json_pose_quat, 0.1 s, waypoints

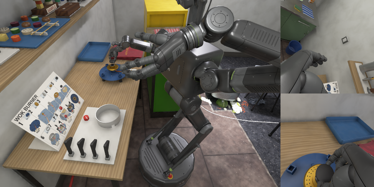R 237 -616 162, 34 10 -93, 29 -96 0, 23, tips 15 20 124, 14 72 125, 6 45 63, -10 42 56, -22 42 51. L 378 216 684, 68 -72 -16, -63 -68 37, 96, tips 15 12 123, 21 -106 124, 4 -106 125, -13 -107 122, -28 -104 102. Base. Camera 527 593 901, -30 -67 -68, -91 42 -1
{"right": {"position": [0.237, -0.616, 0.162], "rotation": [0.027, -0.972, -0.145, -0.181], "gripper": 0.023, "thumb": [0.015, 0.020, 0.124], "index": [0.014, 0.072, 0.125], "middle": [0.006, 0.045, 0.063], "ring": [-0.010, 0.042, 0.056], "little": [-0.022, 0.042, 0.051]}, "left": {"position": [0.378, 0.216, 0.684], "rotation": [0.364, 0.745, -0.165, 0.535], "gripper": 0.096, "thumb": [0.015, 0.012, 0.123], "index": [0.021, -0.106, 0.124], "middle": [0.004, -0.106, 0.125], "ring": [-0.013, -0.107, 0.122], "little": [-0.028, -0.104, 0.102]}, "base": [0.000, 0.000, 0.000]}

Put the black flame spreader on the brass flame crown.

{"right": {"position": [0.235, -0.619, 0.150], "rotation": [0.023, -0.975, -0.131, -0.180], "gripper": 0.008, "thumb": [0.018, 0.048, 0.116], "index": [0.019, 0.044, 0.116], "middle": [0.006, 0.045, 0.062], "ring": [-0.011, 0.043, 0.056], "little": [-0.021, 0.040, 0.052]}, "left": {"rotation": [0.363, 0.745, -0.163, 0.535]}, "base": [-0.001, 0.000, 0.000]}
